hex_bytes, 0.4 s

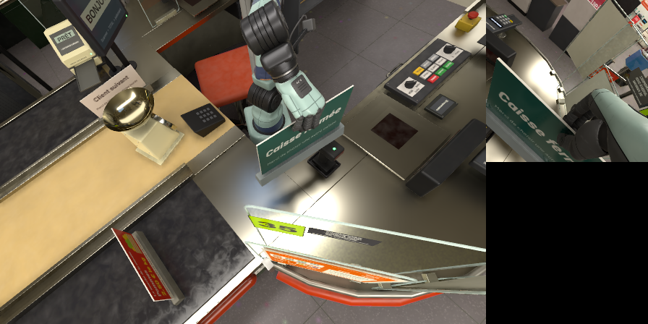R 69 533 370, -4 100 2, 67 4 -74, 0, tips 15 40 124, 20 55 126, 4 52 125, -13 49 121, -28 49 109. Camera 949, -15 89 44, 99 16 0

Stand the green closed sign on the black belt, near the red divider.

37A6D09317E4858B9EFFF800800800800800800800800800800800800800800800
